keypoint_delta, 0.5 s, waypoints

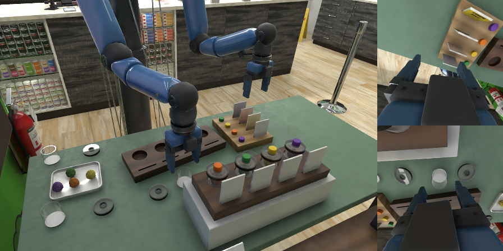R -10 519 560, 0 100 1, -86 1 -51, 74. L 275 454 914, 0 100 0, -83 0 -56, 94. Base. Camera 1466, 1 56 83, 100 -1 0

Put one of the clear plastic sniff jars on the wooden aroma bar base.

R502514491500500498500500498 L500500500 B500500500
